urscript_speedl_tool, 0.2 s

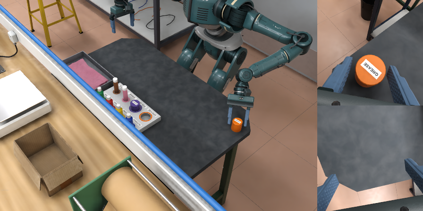R -201 1047 1641, 0 99 -12, -75 -8 -65, 110. L 329 1171 1065, -14 71 -69, -98 0 21, 58. Base. Camera 1212, -1 71 71, 100 1 0

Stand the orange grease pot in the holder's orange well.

speedl(in_tool([0.000, 0.000, 0.000, 0.00, 0.00, 0.00]), a=5) # right
rq_move(0) # right
speedl(in_tool([0.000, 0.000, 0.000, -0.01, -0.01, -0.01]), a=5) # left
rq_move(122) # left
set_base([0.000, 0.000, 0.00])
